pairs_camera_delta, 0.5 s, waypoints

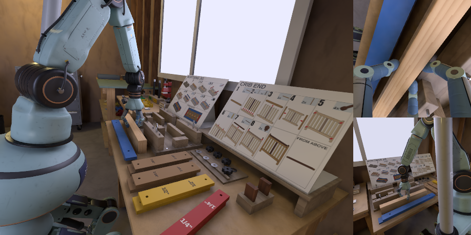R -230 40 865, -8 96 28, 90 -5 44, 42, tips 0 -34 146, 22 15 144, -22 15 145. Base. Camera 340, 8 -96 -28

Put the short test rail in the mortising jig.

position x=+4 y=-45 z=-13 grip=-17 thumb thumb_x=+0 thumb_y=+16 thumb_z=-5 index index_x=-7 index_y=-11 index_z=-4 middle middle_x=+7 middle_y=-11 middle_z=-4
